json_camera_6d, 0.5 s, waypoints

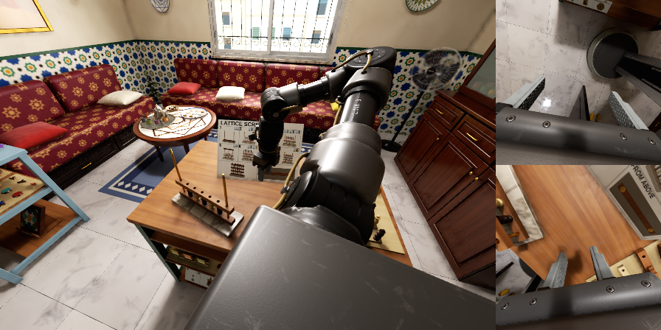R 66 38 706, -3 75 66, 61 -51 60, 40. L -329 284 227, 0 77 64, 96 17 -20, 110. Base. Head -62 40. Camera 1442, 0 -77 -64
{"right": {"position": [0.066, 0.038, 0.706], "rotation": [-0.788, -0.426, 0.445, 0.615, -0.506, 0.605], "gripper": 0.040}, "left": {"position": [-0.329, 0.284, 0.227], "rotation": [0.266, -0.619, 0.739, 0.964, 0.171, -0.203], "gripper": 0.110}, "base": [0.000, 0.000, 0.000], "head": [-1.077, 0.696]}

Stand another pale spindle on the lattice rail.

{"right": {"position": [0.267, 0.053, 0.715], "rotation": [-0.702, -0.523, 0.484, 0.710, -0.455, 0.537], "gripper": 0.040}, "left": {"position": [-0.328, 0.283, 0.227], "rotation": [0.266, -0.619, 0.739, 0.964, 0.172, -0.202], "gripper": 0.110}, "base": [0.000, 0.000, 0.000], "head": [-1.076, 0.697]}
